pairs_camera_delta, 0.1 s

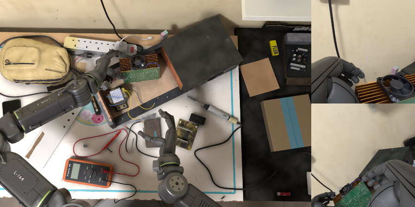R -12 59 921, -69 -54 49, 69 -69 22, 76, tips 13 -5 104, 18 84 105, 3 83 105, -10 84 102, -23 84 88. L -118 -134 1091, 71 -1 71, 13 99 -11, 74, tips 13 4 105, 18 -83 105, 4 -83 106, -10 -83 102, -24 -83 88. Camera 1191, 0 -19 -98

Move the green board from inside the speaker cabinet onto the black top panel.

R: position x=+0 y=+0 z=+0 grip=-1 thumb thumb_x=+0 thumb_y=+0 thumb_z=+0 index index_x=+0 index_y=+0 index_z=+0 middle middle_x=+0 middle_y=+1 middle_z=+0 ring ring_x=+0 ring_y=+0 ring_z=+0 little little_x=+0 little_y=+0 little_z=+0 | L: position x=+10 y=+1 z=+10 grip=-1 thumb thumb_x=+0 thumb_y=+0 thumb_z=+0 index index_x=+0 index_y=+0 index_z=+0 middle middle_x=+0 middle_y=+0 middle_z=+0 ring ring_x=+0 ring_y=+0 ring_z=+0 little little_x=+0 little_y=+0 little_z=+0
